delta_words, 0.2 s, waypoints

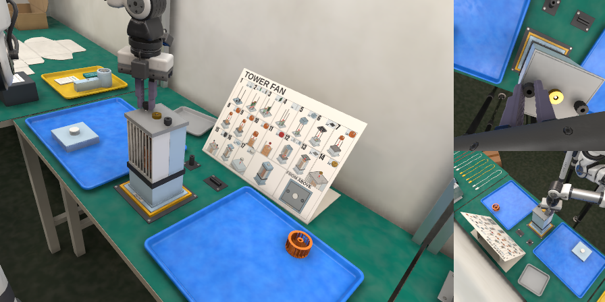R -146 352 691, 0 100 1, 99 0 -15, 16. Base. Camera 607, 7 56 83, 99 -13 0

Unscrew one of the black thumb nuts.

R right 0 ccw 29 tipright 1 close 15 B500500500
